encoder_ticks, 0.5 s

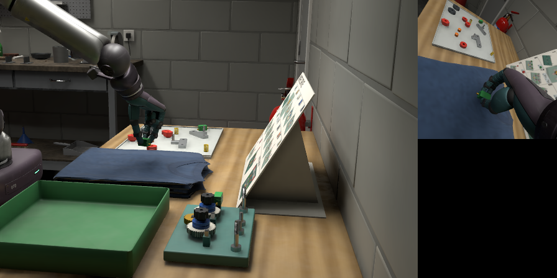R joints 49 11 60 118 33 37 -76, 429 138 105, 0 0 -100, 49 87 0, 12, tips 14 33 124, 24 58 126, 6 60 125, -10 42 56, -22 42 51. Torso joints 566. Base. Camera 735 -1097 412, -11 97 -24, 99 12 2
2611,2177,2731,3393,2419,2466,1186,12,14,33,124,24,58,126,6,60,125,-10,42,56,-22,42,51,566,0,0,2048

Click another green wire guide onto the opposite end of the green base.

2671,2231,2580,3275,2344,2496,1271,0,16,44,121,23,51,124,6,56,123,-10,43,56,-21,42,51,566,0,0,2048
